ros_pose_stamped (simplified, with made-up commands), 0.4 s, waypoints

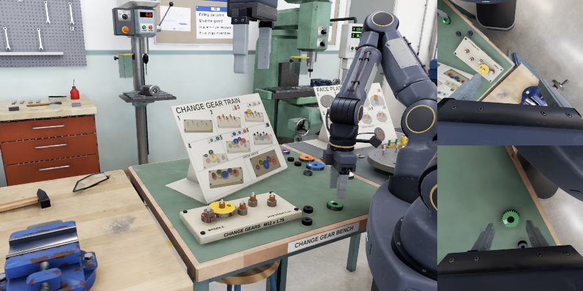R 264 -177 58, -1 0 -100, -40 92 0, 60. L 402 193 417, 0 0 -100, 0 100 0, 110. Base. Camera 206 764 449, 40 -87 -29, -91 -42 1
right_pose: {position: {x: 0.2645, y: -0.1767, z: 0.0580}, orientation: {x: 0.206, y: -0.979, z: 0.000, w: 0.003}}
right_gripper: {position: 0.0597}
left_pose: {position: {x: 0.4024, y: 0.1927, z: 0.4173}, orientation: {x: 0.000, y: -1.000, z: 0.000, w: 0.001}}
left_gripper: {position: 0.1100}
base: {forward: 0.0000, left: 0.0000, turn_left: 0.000}

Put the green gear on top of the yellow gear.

right_pose: {position: {x: 0.2649, y: -0.1753, z: 0.0278}, orientation: {x: 0.194, y: -0.981, z: 0.001, w: 0.002}}
left_pose: {position: {x: 0.4020, y: 0.1928, z: 0.4175}, orientation: {x: 0.000, y: -1.000, z: 0.000, w: 0.002}}
base: {forward: 0.0001, left: 0.0000, turn_left: 0.000}
